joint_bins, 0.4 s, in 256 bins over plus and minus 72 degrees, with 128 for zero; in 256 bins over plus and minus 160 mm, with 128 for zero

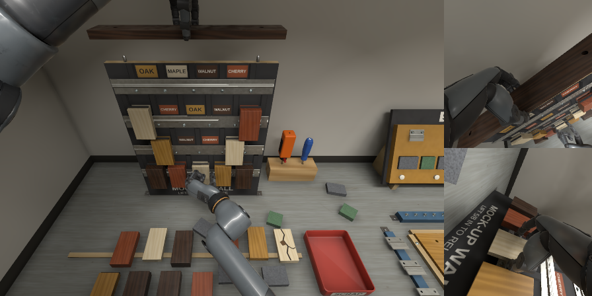R joints 7 -2 -36 85 -18 -4 -58, 627 72 141, 99 0 -15, 2 99 14, 34, tips 16 12 124, 26 78 125, 6 45 63, -14 43 56. L joints 100 43 -52 78 70 -98 51, 659 74 580, 0 0 -100, -100 0 0, 52, tips 17 -11 123, 27 -80 125, 6 -80 125, -16 -81 121. Torso joints 712. Base. Head 0 40. Camera 134 0 677, 77 0 -64, 0 -100 0

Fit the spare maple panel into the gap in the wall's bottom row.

127 128 127 130 127 127 128 102 127 121 128 129 135 128 128 128 128 128 128 128 128 128 128 129 128 128 128 99 128 128 128 128 128 128 128 128 128 128 128 128 128 128 128 128 128 128
